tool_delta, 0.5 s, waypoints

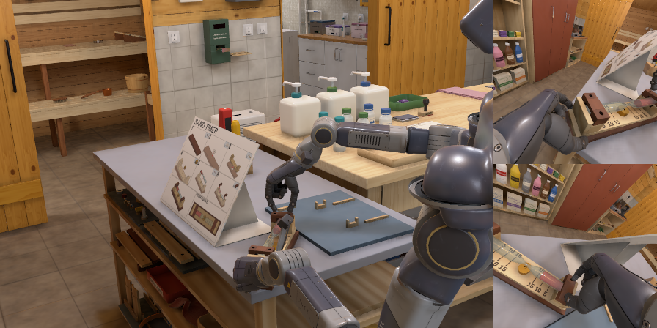R 66 591 1446, 0 100 0, -96 0 28, 15, tips 15 25 124, 15 66 125, 6 43 74, -10 40 66, -21 39 59. L -2 668 1222, 22 64 73, 96 0 -29, 35, tips 16 -12 124, 16 -79 125, 6 -45 63, -11 -43 56, -22 -42 51. Base. Camera 1494, -1 31 95, 100 5 0

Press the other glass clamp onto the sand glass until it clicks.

R499500506500500500498t500502500i500499500m500500500r499500500l500500501 L499500501500500500485t500480497i501521496m500500500r500500500l500500500
